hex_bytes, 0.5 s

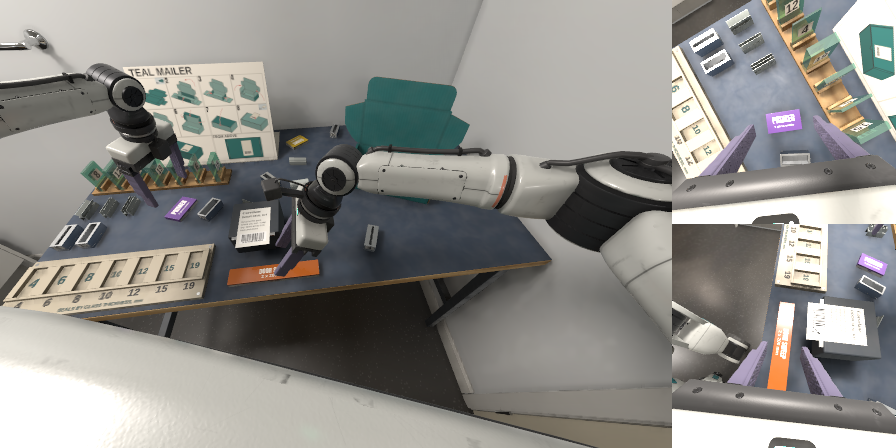R -120 436 248, -49 87 -7, -12 1 99, 61. L -457 417 452, -25 97 6, 23 1 97, 107. Base. Head 12 52. Camera 510, 0 79 61, 100 0 0

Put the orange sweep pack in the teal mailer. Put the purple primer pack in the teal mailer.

7DE7E4AE57F48097D98507417F0B788008008002FA800800800800800
